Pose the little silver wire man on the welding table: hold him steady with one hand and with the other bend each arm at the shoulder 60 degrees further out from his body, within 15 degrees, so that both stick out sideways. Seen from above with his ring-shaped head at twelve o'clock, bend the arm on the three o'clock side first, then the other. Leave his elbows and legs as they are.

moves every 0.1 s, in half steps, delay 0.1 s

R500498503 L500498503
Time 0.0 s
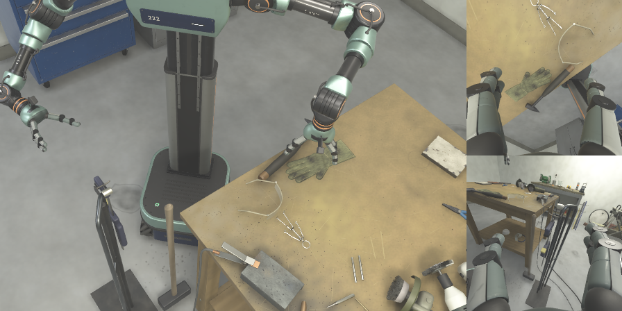C554 R382820498583517447450479416126t500425646i512574647m488574647e365766587 L585791469500600500401500512126t500575645i512426647m488426647e616720541

hold
hold
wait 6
L501500502t500499500i500501500m500501500
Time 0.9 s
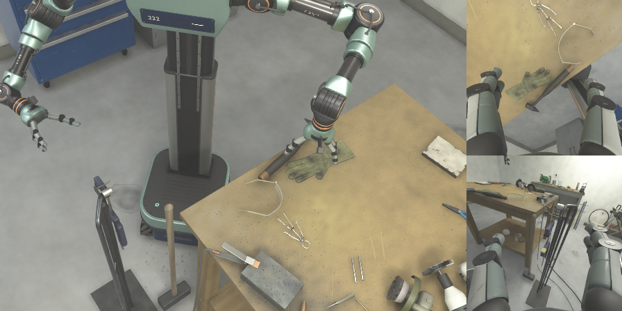C554 R382819498583517447450479416126t500425646i512574647m488574647e365766587 L585791469500600500401500512126t500575645i512426647m488426647e616721541

L505508491494494499500t500491500i500509500m500509500
L513516477488486501500t500488500i500512500m500512500
L516526465484480502500t500489500i500511500m500511500
L518534458480474500500t500492500i500511500m500511500
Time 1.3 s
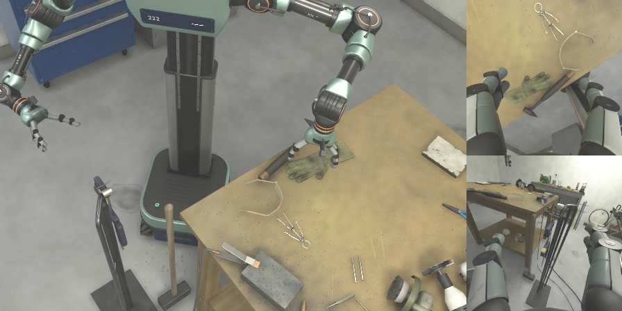C554 R382819498583517447450479416126t500425646i512574647m488574647e365766587 L586793466500600496400500507116t500567646i512434647m488434647e616724541

L517542454478470501500t500493500i500511500m500511500
L517546454478470501500t500494500i500511500m500511500
L510552454480468503500t500494500i500511500m500511500
L506554458481468502500t500494499i500511496m500511496
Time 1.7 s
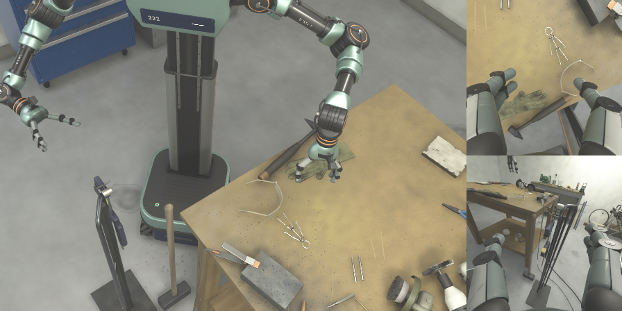C554 R382819498583517447450479416126t500425646i512574647m488574647e365766587 L591803454501598481401497484090t500556646i512449647m488449647e611741543

L500558460483466501500t500493500i500511492m500511492
L491562462484466502500t500492499i500513485m500513485
L478568461484466502500t500491496i500510487m500510487
L468574464487466503500t500491493i500504493m500504493
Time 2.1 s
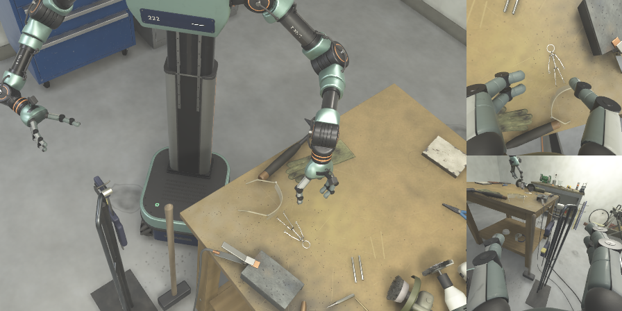C554 R382819498583517447450479416126t500425646i512574647m488574647e365766587 L590816445505595470408492461065t500548645i512466636m488466636e600759542

L456570469490468503500t500491490i500502497m500502497
L448562472491472502500t500489487
L451548479493478500500t500489496i500503499m500503499
L460534488496486501500t500502501i500500499m500500499
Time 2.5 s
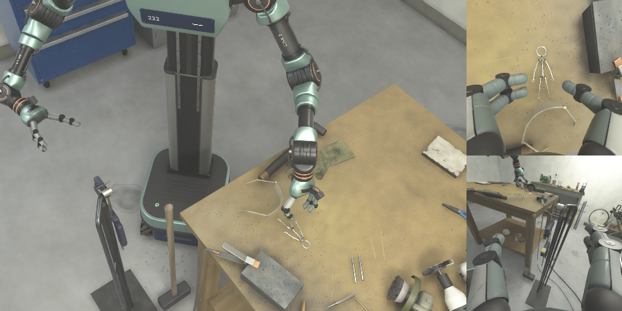C554 R382820498583517447450479416126t500425646i512574647m488574647e365766587 L580831438510593465420487442048t500534633i512469630m488469630e582775538

L478518494t500501499i500499500m500499500
Lt500498498i500502499m500502499
Lt500491497i500507498m500507498
L502498503500498500500t500499498i500499501m500499501
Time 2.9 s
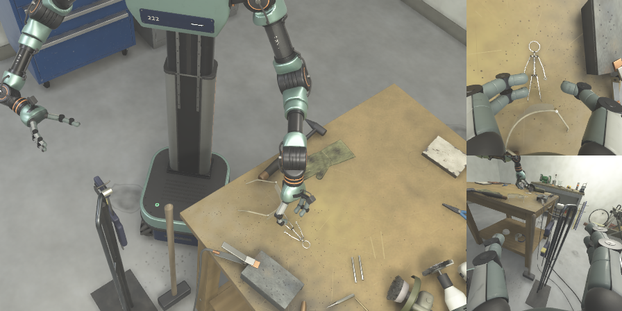C554 R382820498583517447450479416126t500425646i512574647m488574647e365766587 L576835436511593464422486439044t500532632i512470630m488470630e574779537

Lt500502498
hold
hold
hold
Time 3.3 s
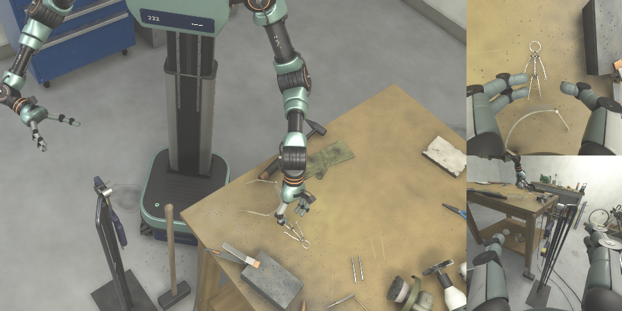C554 R382820498583517447450479416126t500425646i512574647m488574647e365766587 L576835436512593465423486438046t500532630i512469631m488469631e574779537

hold
L502498503
hold
L502498503
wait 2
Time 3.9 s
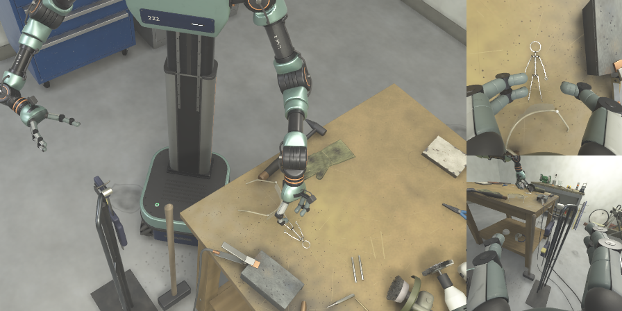C554 R382820498583517447450479416126t500425646i512574647m488574647e365766587 L576834436512593464423486438046t500532630i512469631m488469631e574779537

L500496503
R501496502e495502504 Le504506499
Re489504509 Le507514500
Re481506512 L501498502e512522499
Re480506513 Le513524497
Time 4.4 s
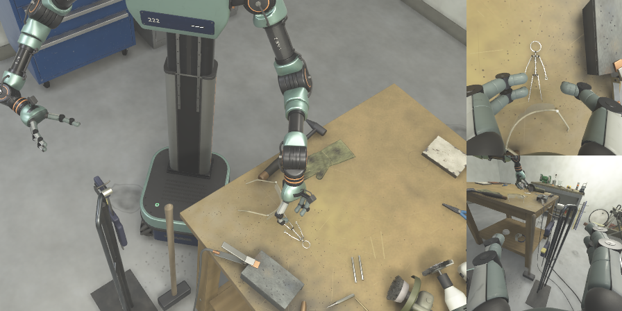C554 R382819498583517447450479416126t500425646i512574647m488574647e364766588 L576834437512593464423486438046t500532630i512469631m488469631e575780537

Re477504513 Le515526496
Re476502511 Le515528496
Re476502508 Le515528496
R501498502e479500506 L501498502e512524496
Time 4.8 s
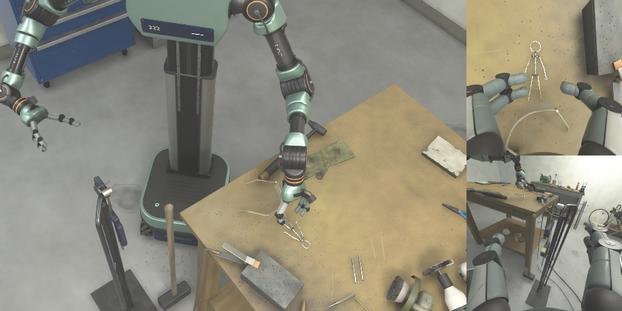C554 R382819498583517447450479416126t500425646i512574647m488574647e359767591 L576834437512593464423486438046t500532630i512469631m488469631e578786536

Re482500503 Le509518495
R500500503 L501500502
hold
hold
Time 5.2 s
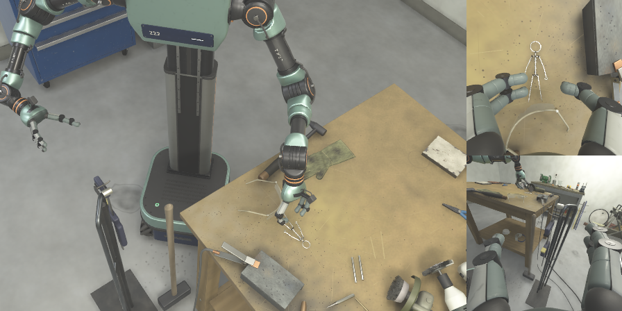C554 R382820497583517447450479416126t500425646i512574647m488574647e355766592 L576834437512593464423486438046t500532630i512469631m488469631e580790536

hold
R501498502 L498508507507500502500
L496518511514500505500
L494524515519500508500
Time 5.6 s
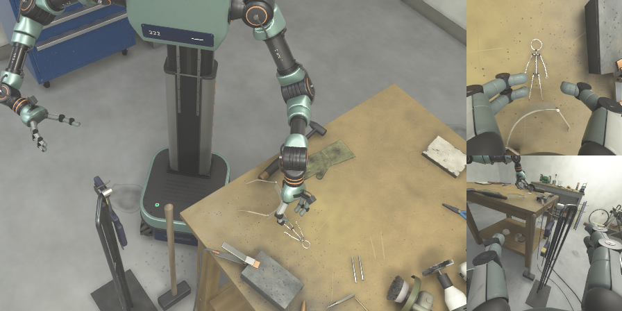C554 R382820498583517447450479416126t500425646i512574647m488574647e355766592 L576836437511594468423487438046t500532630i512469631m488469631e579790535

L493528518522500509500
L493528518523500507500
L495530519523500507500
L495532516523500507500
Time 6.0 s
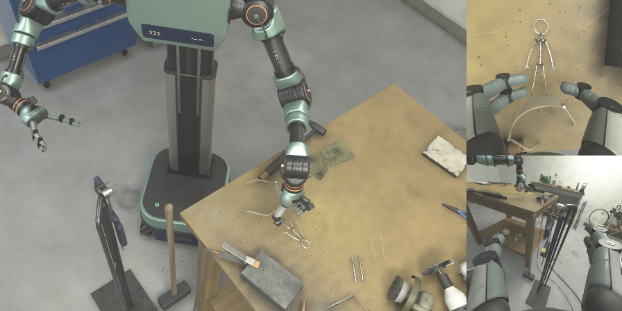C554 R382820497583517447450479416126t500425646i512574647m488574647e355766592 L575841440506598481423492436046t500532630i512469631m488469631e576790531

L497534515523500507500
L496538511518500507500
L498540507510500503500
L501532504504500502500
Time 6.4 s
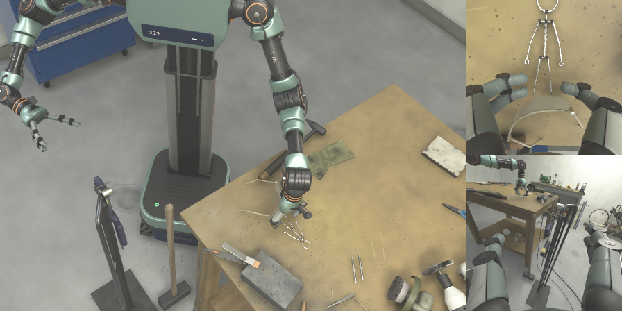C554 R382820497583517447450479416126t500425646i512574647m488574647e355766592 L573850444500600498424499435046t500532630i512469631m488469631e572790525

L500526503
L501520502500500500500
L501514502
L501510502
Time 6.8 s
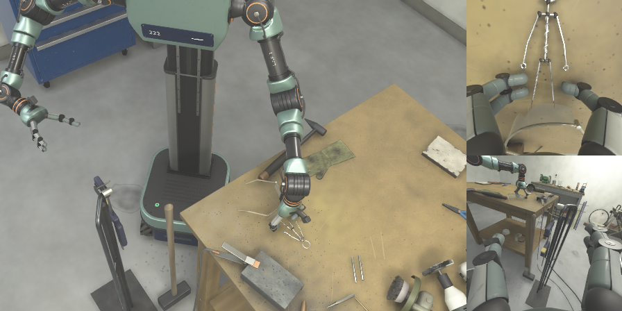C554 R382820498583517447450479416126t500425646i512574647m488574647e355766592 L573855444500600499424500435046t500532630i512469630m488469630e569791524

hold
hold
L502498499t500493500i500505501m500504501
L503490498
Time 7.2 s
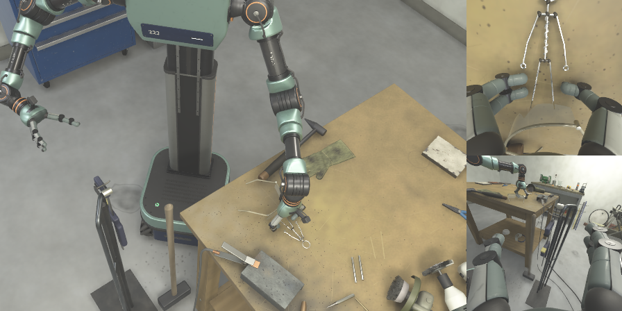C554 R382820498583517447450479416126t500425646i512574647m488574647e355767592 L573855444500600500424500435046t500532629i512469630m488469630e569790523

L503488498i500505500m500505500
Lt500497500i500505500m500505500
Lt500498500i500505500m500505500
Li500505500m500505500
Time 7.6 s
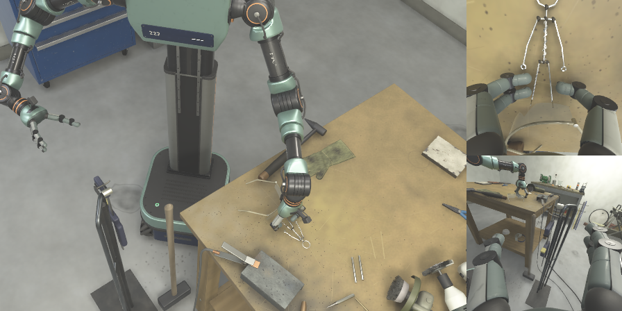C554 R382820497583517447450479416126t500425646i512574647m488574647e355766592 L573854443500600500424500435033t500525630i512475631m488475631e570790523

Lt500498500i500505500m500505500
Lt500497500i500505500m500505500
Lt500497500i500505500m500505500
Lt500497500i500505500m500505500
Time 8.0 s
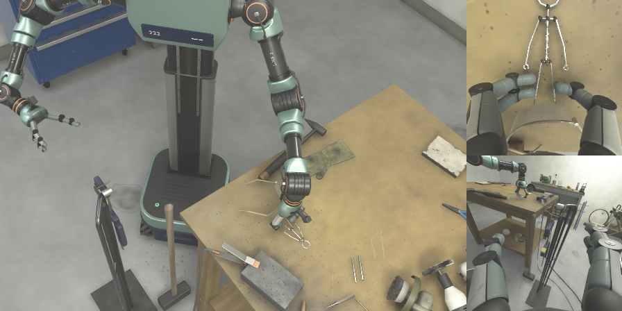C554 R382820497583517447450479416126t500425646i512574647m488574647e355766592 L573854443500600499424499435025t500523630i512481631m488480631e570790523

Lt500501500i500505500m500500499
Li500505500m500499500
Li500505500
L501498502t500495498i500502499m500504499
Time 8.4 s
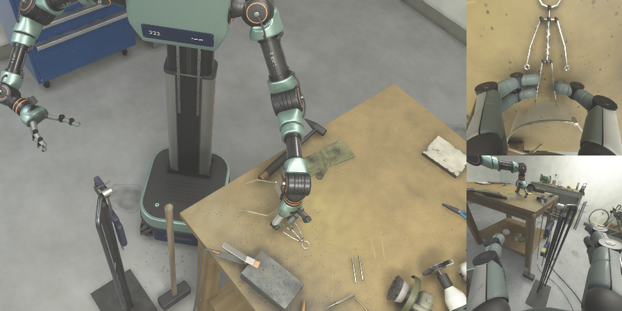C554 R382820498583517447450479416126t500425646i512574647m488574647e355766592 L573854443500600499424499435023t500523630i512486631m488481631e570790523

L501492502
L501486502t500494498
L501480502499500498500t500496499i500502498m500503499
L502474503496500498500i500503498
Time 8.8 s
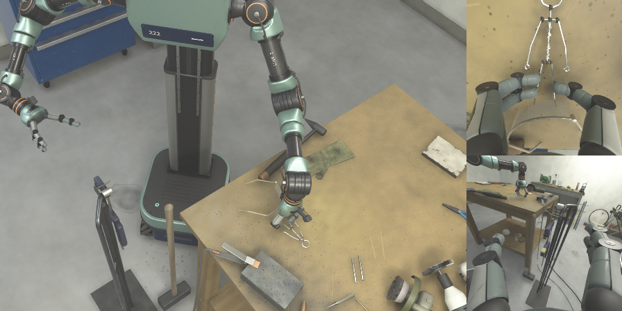C554 R382820497583517447450479416126t500425646i512574647m488574647e355766592 L573852443500600499424499435018t500520629i512487631m488483630e570790523

L501468504492500499500
L501468504490500497500
L500478503i500503499
hold
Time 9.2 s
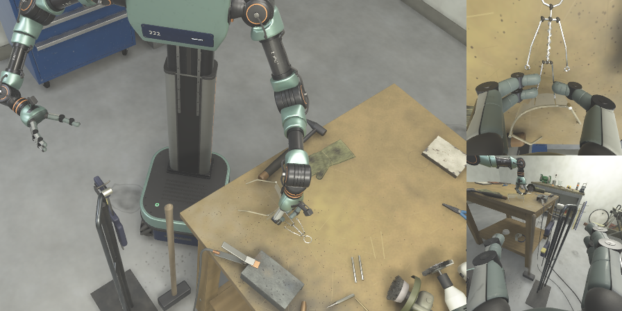C554 R382820498583517447450479416126t500425646i512574647m488574647e355766592 L574846443502600494424497436018t500520629i512487630m488484630e573790526

hold
hold
R508488497497500500500 L500474507492500499500
R514478492493500498500 L495448514485502497500
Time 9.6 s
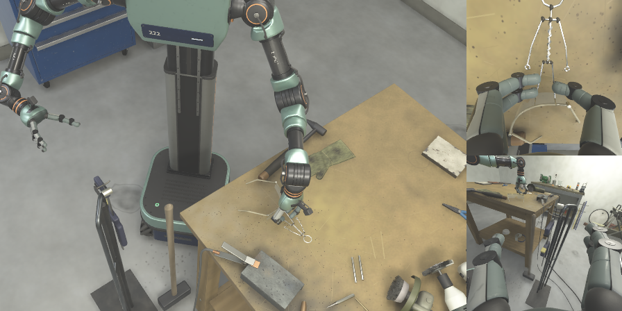C554 R382820497583517447450479416126t500425646i512574647m488574647e355766592 L573845443502600494424498435017t500520629i512487631m488484630e573790527

R517470489490498497500 L478428517483508501500
R520464487490498497500 L458420514485516507500
R523458480489498499500 L440420508490524513500
R525456476488498497500 L431428505493528518500
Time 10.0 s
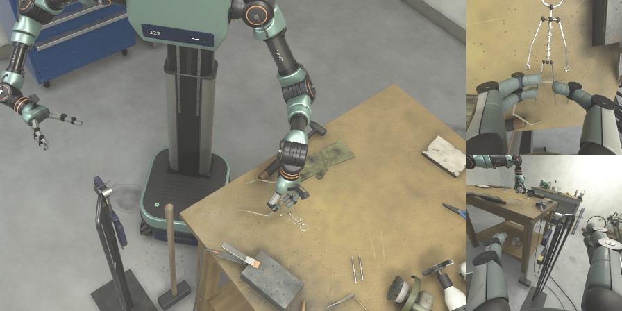C554 R385814495584512447451475417126t500425646i512574647m488574647e355766591 L569832446501598482420490441017t500520629i512487631m488484630e580789533

R526454475486498495500 L428436502496530521500i500503498
R531450474485498497500 L426440502499532521500
R532452476485498497500 L428450505499532521500
R530452474485498497500 L428456505496532521500
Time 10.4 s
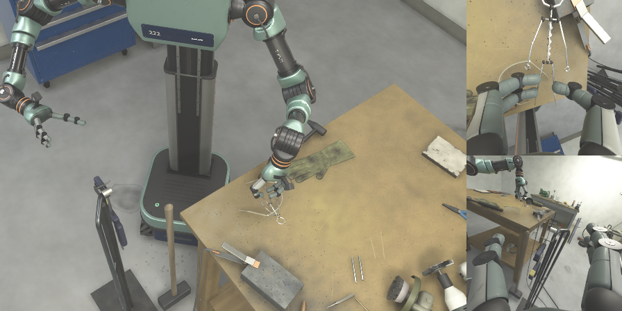C554 R392803488585504447452467419126t500425646i512574647m488574647e354765590 L550816446481596481411475463017t500520629i512487630m488484630e580788531

R532454473485498497500 L429462506494530522500
R534452472484496495500 L428468508494530522500
R535454473484496495500 L431476505493530520500
R536456472482498496500 L431482505490530520500
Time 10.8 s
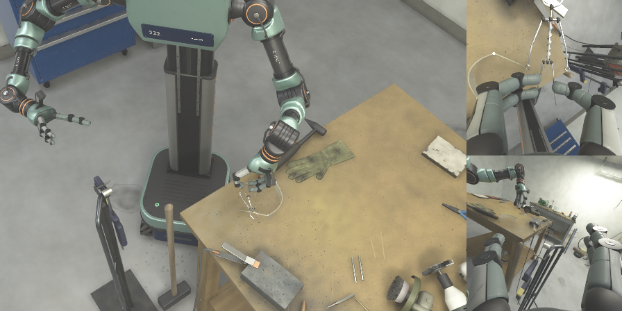C554 R399793482586495449452459422126t500425646i512574647m488574647e356769587 L534809448462591484410460485017t500520629i512487630m488484630e575789527

R537460469482498496500 L433486508489530521500
R538462468482496496500 L435488510489528521500
R541466468480496497500 L437492510489528521500
R541468468480498497500 L437494510487528523500
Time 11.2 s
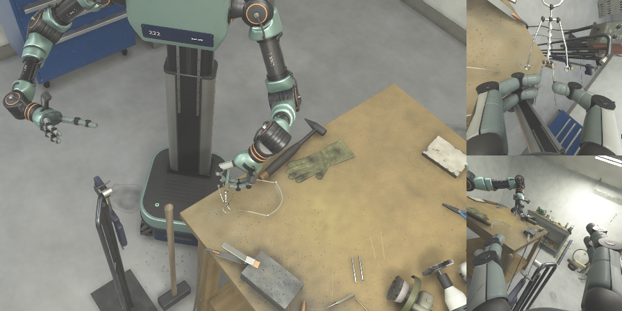C554 R407784475587487453453450427126t500425646i512574647m488574647e362778582 L519806449446583487416446508017t500520629i512487630m488484630e568792526

R546470467480496497500 L437496510484528522500
R546472467479496496500 L440498511484526522500
R544472469478496497500 L443496511484524522500
R545474470479496499500 L444494513483524521500
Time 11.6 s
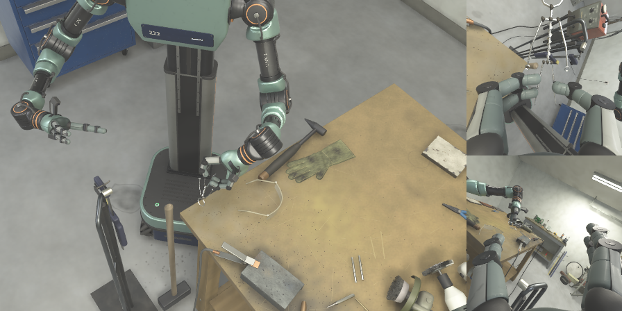C554 R416778467588477458453441434126t500425646i512574647m488574647e373789572 L505805451431572491430436530017t500520629i512487630m488484630e560796527

R546474472479496499500 L444492513481524522500
R546474475479496496500 L445492514481524522500
R545472476479496496500 L448490515480524523500
R546468477479496499500 L451486515480522523500
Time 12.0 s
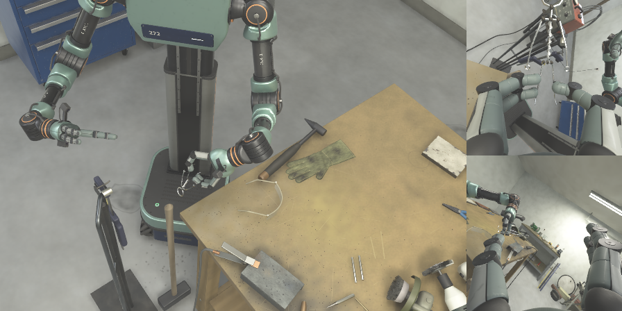C554 R426773461588469465454432443126t500425646i512574647m488574647e384795561 L493804453419559496448432551017t500520629i512487630m488484630e553798529

R544464479480496500500 L454480515480520523500
R544460481482496499500 L455474517480520523500
R546460485483498498500 L455468517478520524500
R545464490486498498500 L458464517478518524500
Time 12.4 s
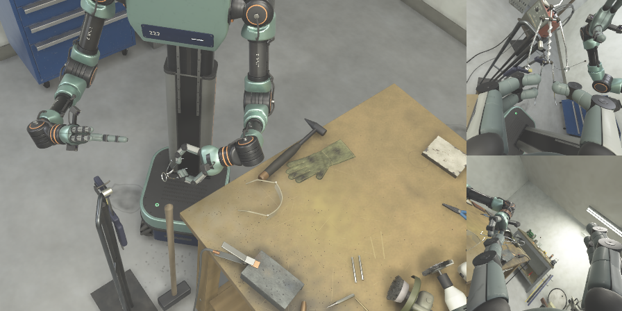C554 R434766456589464472455425451126t500425646i512574647m488574647e394797551 L484800456411546501466433566017t500520629i512487630m488484630e546800530

R542470493492498499500 L461458518478518524500
R538476496494500499500 L463456518477518523500
R533482497 L466454518477516523500
R532488498498500501500 L471456518481514522500
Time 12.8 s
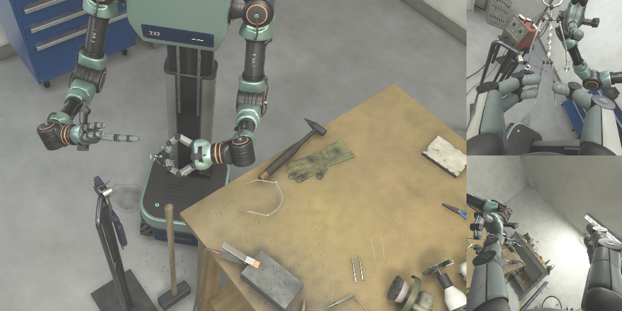C554 R444759454589461476454422457126t500425646i512574647m488574647e402798546 L474790460404528508490442581017t500520629i512487630m488484630e540800530

R527492499 L478464514483510518500
R523494500 L483472511488508514500
R518496501 L492484506493504508500
R517494502
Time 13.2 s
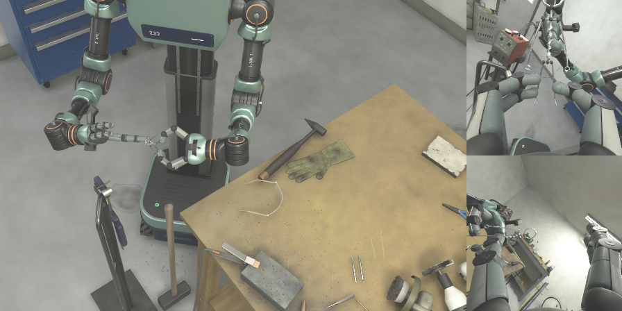C554 R450758453589461476454422457126t500425646i512574647m488574647e407799544 L469783462402517512502451587017t500520629i512487630m488484630e536800530

hold
hold
hold
hold
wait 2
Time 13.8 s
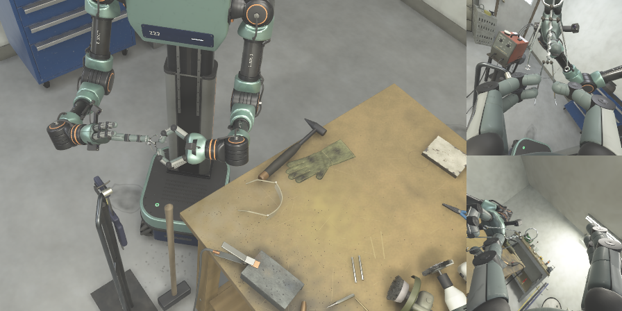C554 R451758453589461476455422457126t500425646i512574647m488574647e409799544 L469783462402517512502451587017t500520629i512487630m488484630e535800530

R501498504
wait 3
R513496500
R524496499
R527496499
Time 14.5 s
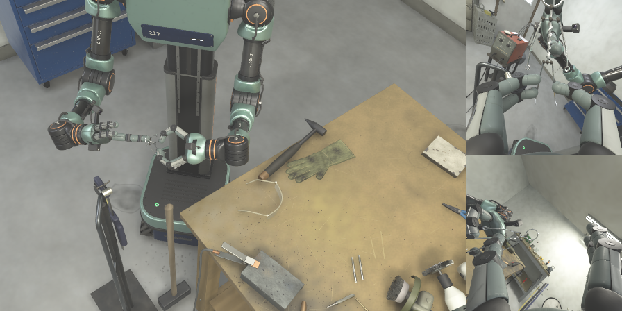C554 R453757453589461476454422457126t500425646i512574647m488574647e410799544 L469783462402517512502451587017t500520629i512487630m488484630e535800530

R523496500
R518496501
R514496502
R511496501
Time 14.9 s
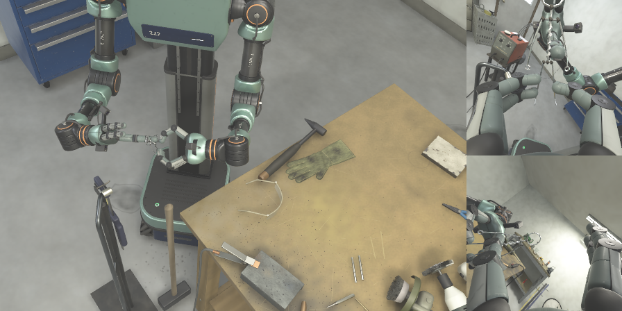C554 R458757452589461476454422457126t500425646i512574647m488574647e415799543 L469783462402517512502451587017t500520629i512487630m488484630e535800530

R511496501
R509498508
R507502515
R503504518
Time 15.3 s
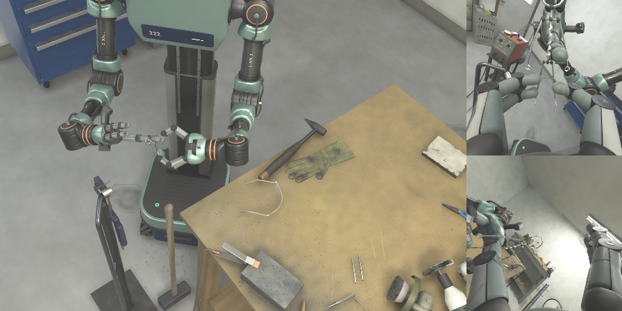C554 R460757453589461476455422457126t500425646i512574647m488574647e417800543 L469783462402517512502451587017t500520629i512487630m488484630e535800530

R502500519
R502494519 Li500503498m500502500
R500492520
R500492520
